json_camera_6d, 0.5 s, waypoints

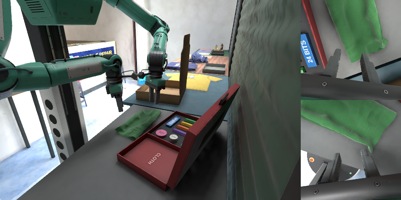R -138 33 781, 12 90 41, 12 40 -91, 38. L 18 2 853, -5 93 37, -54 -34 77, 38. Base. Camera 448, -1 -92 -40
{"right": {"position": [-0.138, 0.033, 0.781], "rotation": [0.985, -0.161, 0.060, 0.120, 0.395, -0.911], "gripper": 0.038}, "left": {"position": [0.018, 0.002, 0.853], "rotation": [-0.841, 0.159, -0.518, -0.539, -0.337, 0.772], "gripper": 0.038}, "base": [0.000, 0.000, 0.000]}

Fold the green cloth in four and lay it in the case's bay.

{"right": {"position": [-0.114, 0.025, 0.813], "rotation": [0.945, -0.078, -0.319, -0.266, 0.387, -0.883], "gripper": 0.038}, "left": {"position": [0.023, 0.024, 0.803], "rotation": [-0.989, -0.151, -0.008, 0.054, -0.407, 0.912], "gripper": 0.038}, "base": [0.000, 0.000, 0.000]}
